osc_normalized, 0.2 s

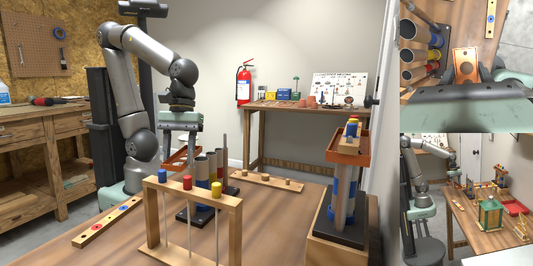R 304 -132 93, 8 -29 -96, -97 -26 0, 54. Camera 691 -622 312, -53 81 -24, 84 54 -2

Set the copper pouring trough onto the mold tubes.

[0.101, -0.050, 0.269, 0.001, -0.005, -0.117, 0.21]
